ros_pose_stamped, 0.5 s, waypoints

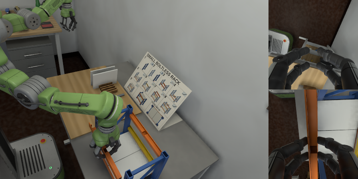R 358 -567 205, 0 0 -100, 100 0 0, 12, tips 18 -15 146, 18 13 146, -18 14 146, -18 -14 146. L 521 417 250, 0 0 -100, 96 28 0, 14, tips 18 15 147, 18 -15 147, -18 -15 147, -18 15 146. Base. Camera 178 -913 872, 46 60 -65, 85 -51 13
right_pose: {position: {x: 0.3584, y: -0.5672, z: 0.2048}, orientation: {x: -0.708, y: -0.706, z: -0.001, w: 0.002}}
right_gripper: {position: 0.0120}
right_thumb: {thumb_x: 0.0185, thumb_y: -0.0146, thumb_z: 0.1457}
right_index: {index_x: 0.0184, index_y: 0.0134, index_z: 0.1460}
right_middle: {middle_x: -0.0184, middle_y: 0.0137, middle_z: 0.1456}
right_ring: {ring_x: -0.0184, ring_y: -0.0143, ring_z: 0.1457}
left_pose: {position: {x: 0.5207, y: 0.4167, z: 0.2499}, orientation: {x: 0.599, y: 0.801, z: -0.001, w: 0.002}}
left_gripper: {position: 0.0142}
left_thumb: {thumb_x: 0.0184, thumb_y: 0.0150, thumb_z: 0.1468}
left_index: {index_x: 0.0184, index_y: -0.0152, index_z: 0.1468}
left_middle: {middle_x: -0.0184, middle_y: -0.0146, middle_z: 0.1468}
left_ring: {ring_x: -0.0184, ring_y: 0.0149, ring_z: 0.1464}
base: {forward: 0.0000, left: 0.0000, turn_left: 0.000}

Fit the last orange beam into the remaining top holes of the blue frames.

right_pose: {position: {x: 0.3608, y: -0.5649, z: 0.2066}, orientation: {x: -0.708, y: -0.706, z: -0.001, w: 0.002}}
right_gripper: {position: 0.0004}
right_thumb: {thumb_x: 0.0185, thumb_y: 0.0084, thumb_z: 0.1343}
right_index: {index_x: 0.0184, index_y: -0.0204, index_z: 0.1262}
right_middle: {middle_x: -0.0184, middle_y: -0.0184, middle_z: 0.1272}
right_ring: {ring_x: -0.0184, ring_y: 0.0177, ring_z: 0.1277}
left_pose: {position: {x: 0.5206, y: 0.4170, z: 0.2499}, orientation: {x: 0.599, y: 0.801, z: -0.001, w: 0.002}}
left_gripper: {position: 0.0136}
left_index: {index_x: 0.0184, index_y: -0.0151, index_z: 0.1469}
left_middle: {middle_x: -0.0184, middle_y: -0.0145, middle_z: 0.1468}
left_ring: {ring_x: -0.0184, ring_y: 0.0151, ring_z: 0.1465}
base: {forward: 0.0000, left: 0.0002, turn_left: 0.000}
